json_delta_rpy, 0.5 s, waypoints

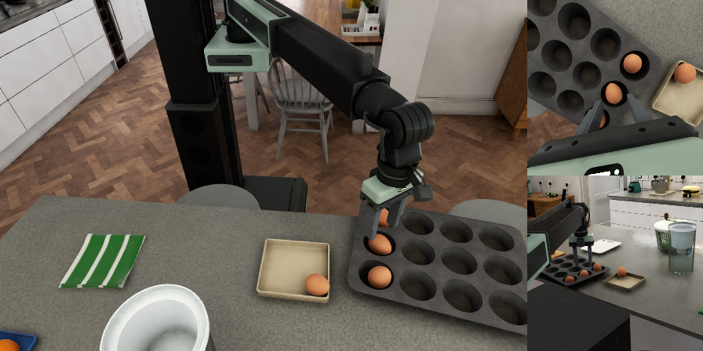R 485 -774 1000, 0 0 -100, -79 -61 0, 52. Camera 347 -1276 1571, -16 74 -65, 99 16 -7

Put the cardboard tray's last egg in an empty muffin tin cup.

{"arm": {"position": {"x": -136.7, "y": -116.7, "z": 5.3}, "rotation": {"roll": -9.3, "pitch": -7.3, "yaw": 7.9}, "grip": 0.51}}
